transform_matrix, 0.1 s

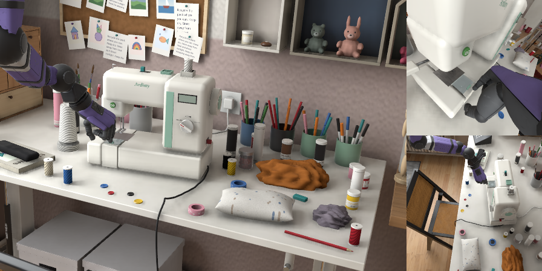R 323 -91 901, 32 16 -93, 21 -97 -10, 18, tips 15 22 122, 15 74 123, 7 36 87, -8 31 78, -19 32 70. Base. Camera -1121 -622 1455, 93 15 -33, 17 -98 6
matrix: 0.926 0.206 0.318 0.323 0.160 -0.973 0.164 -0.091 0.343 -0.101 -0.934 0.901; gripper: 0.018; thumb: 0.015 0.022 0.122; index: 0.015 0.074 0.123; middle: 0.007 0.036 0.087; ring: -0.008 0.031 0.078; little: -0.019 0.032 0.070
base: 0.000 0.000 0.000

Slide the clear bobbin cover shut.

matrix: 0.926 0.205 0.317 0.301 0.160 -0.973 0.164 -0.090 0.342 -0.101 -0.934 0.928; gripper: 0.031; thumb: 0.015 0.013 0.122; index: 0.015 0.083 0.123; little: -0.018 0.032 0.071
